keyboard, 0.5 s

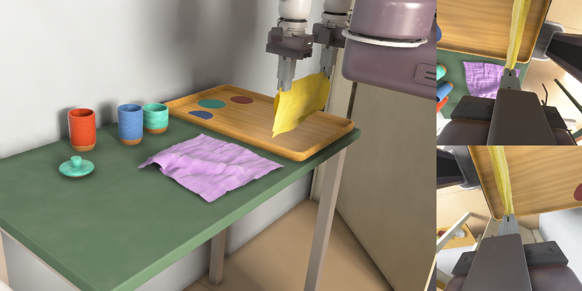R 310 312 1211, 0 100 0, -78 0 63, 2. L 176 309 1046, 0 100 0, 77 0 -64, 2. Base. Camera 480, 3 41 91, 100 -6 0

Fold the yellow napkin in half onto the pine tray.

R> a2 r1 s2 z2 L> a2 s2 x2 B 0 -27 0.0
